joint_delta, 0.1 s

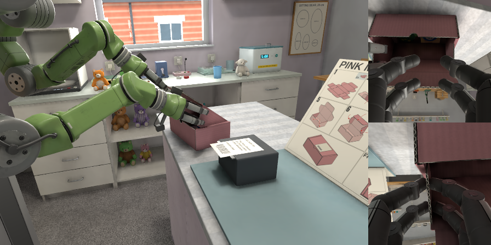R joints -32 -53 68 87 -21 -59 -30, 514 -68 965, 88 0 -47, 2 100 3, 0, tips 18 -8 146, 18 5 145, -18 8 146, -18 -6 145. L joints -36 -67 87 101 8 -102 -28, 423 69 1037, 67 0 -74, 1 100 0, 26, tips 19 21 146, 18 -21 147, -18 -21 146, -18 21 147. Torso joints 726. Base. Camera 167 -678 1208, 39 85 -35, 90 -44 -5

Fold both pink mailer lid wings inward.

R501500499500499503499501t500515492i501482491m500480489r501522488 L491568608395614329570499t500500501i500501500m500500500r500500500 B500500500
